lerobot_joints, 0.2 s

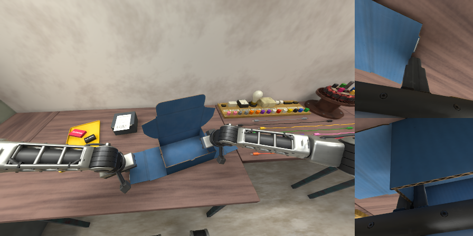R joints 52 51 -85 108 34 -57 57, 462 -182 25, 48 12 -87, -24 97 0, 3. L joints 76 49 -117 123 43 -67 108, 355 190 27, 27 4 -96, -30 95 -4, 0. Torso joints 440. Base. Camera 122 -7 537, 72 -6 -69, -9 -100 0
{"right_j1.pos": 52.1, "right_j2.pos": 50.6, "right_j3.pos": -84.5, "right_j4.pos": 108.4, "right_j5.pos": 33.7, "right_j6.pos": -56.5, "right_j7.pos": 57.4, "right_grip.pos": 2, "left_j1.pos": 76.2, "left_j2.pos": 49.1, "left_j3.pos": -116.5, "left_j4.pos": 123.3, "left_j5.pos": 42.6, "left_j6.pos": -67.1, "left_j7.pos": 108.0, "left_grip.pos": 0, "t1.pos": 439.9, "forward.pos": 0.0, "left.pos": 0.0, "turn_left.pos": 0.0}

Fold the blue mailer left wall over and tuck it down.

{"right_j1.pos": 51.6, "right_j2.pos": 50.3, "right_j3.pos": -84.7, "right_j4.pos": 108.2, "right_j5.pos": 32.8, "right_j6.pos": -56.2, "right_j7.pos": 57.8, "right_grip.pos": 0, "left_j1.pos": 77.4, "left_j2.pos": 56.6, "left_j3.pos": -115.7, "left_j4.pos": 127.6, "left_j5.pos": 40.7, "left_j6.pos": -58.2, "left_j7.pos": 107.4, "left_grip.pos": 0, "t1.pos": 438.8, "forward.pos": 0.0, "left.pos": 0.0, "turn_left.pos": 0.0}
